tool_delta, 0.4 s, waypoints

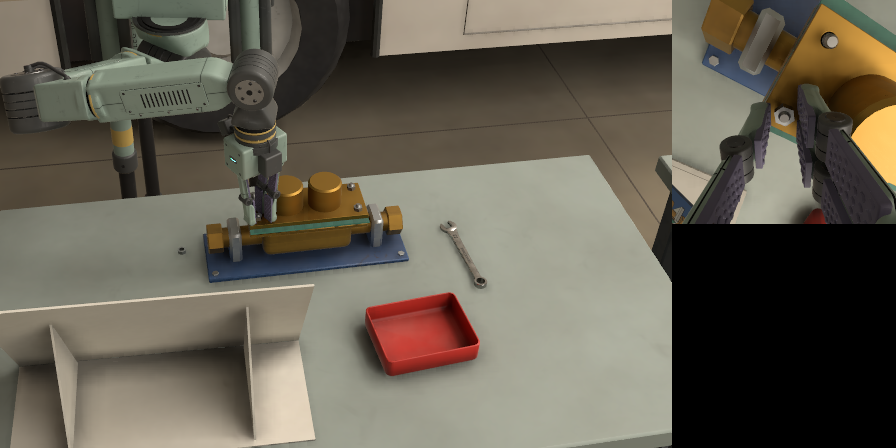R -96 1008 1217, 0 100 0, 77 0 64, 18. Base. Camera 1130, 2 65 76, 100 -3 0

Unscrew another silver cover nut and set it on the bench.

R500500500500500602499 B500500500
